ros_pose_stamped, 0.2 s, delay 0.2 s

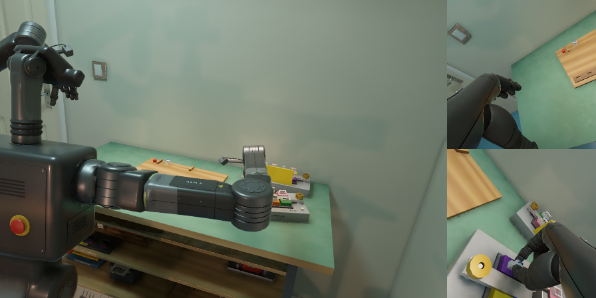R 484 -544 82, 17 -12 -98, 98 9 16, 0, tips 15 38 123, 17 55 126, 6 45 63, -10 43 56, -22 42 51. L 386 123 361, 0 0 -100, -100 0 0, 96, tips 15 12 123, 21 -106 124, 4 -106 125, -13 -107 122, -28 -104 102. Base. Camera -558 -544 598, 93 10 -34, 14 -99 9
right_pose: {position: {x: 0.4844, y: -0.5445, z: 0.0820}, orientation: {x: 0.674, y: 0.731, z: 0.013, w: 0.103}}
right_gripper: {position: 0.0000}
right_thumb: {thumb_x: 0.0149, thumb_y: 0.0383, thumb_z: 0.1235}
right_index: {index_x: 0.0166, index_y: 0.0549, index_z: 0.1255}
right_middle: {middle_x: 0.0065, middle_y: 0.0453, middle_z: 0.0630}
right_ring: {ring_x: -0.0100, ring_y: 0.0430, ring_z: 0.0559}
right_little: {little_x: -0.0219, little_y: 0.0419, little_z: 0.0506}
left_pose: {position: {x: 0.3860, y: 0.1228, z: 0.3608}, orientation: {x: 0.707, y: -0.707, z: -0.003, w: 0.000}}
left_gripper: {position: 0.0960}
left_thumb: {thumb_x: 0.0151, thumb_y: 0.0120, thumb_z: 0.1231}
left_index: {index_x: 0.0211, index_y: -0.1057, index_z: 0.1242}
left_middle: {middle_x: 0.0040, middle_y: -0.1062, middle_z: 0.1253}
left_ring: {ring_x: -0.0125, ring_y: -0.1069, ring_z: 0.1215}
left_little: {little_x: -0.0281, little_y: -0.1044, little_z: 0.1022}
base: {forward: 0.0000, left: 0.0000, turn_left: 0.000}

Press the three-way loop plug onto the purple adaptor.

right_pose: {position: {x: 0.4846, y: -0.5436, z: 0.0831}, orientation: {x: 0.674, y: 0.731, z: 0.013, w: 0.104}}
right_thumb: {thumb_x: 0.0146, thumb_y: 0.0366, thumb_z: 0.1238}
right_index: {index_x: 0.0166, index_y: 0.0557, index_z: 0.1255}
right_middle: {middle_x: 0.0065, middle_y: 0.0446, middle_z: 0.0627}
right_ring: {ring_x: -0.0101, ring_y: 0.0432, ring_z: 0.0558}
right_little: {little_x: -0.0215, little_y: 0.0419, little_z: 0.0506}
left_pose: {position: {x: 0.3860, y: 0.1236, z: 0.3609}, orientation: {x: 0.707, y: -0.707, z: -0.003, w: 0.000}}
base: {forward: 0.0000, left: 0.0001, turn_left: 0.000}
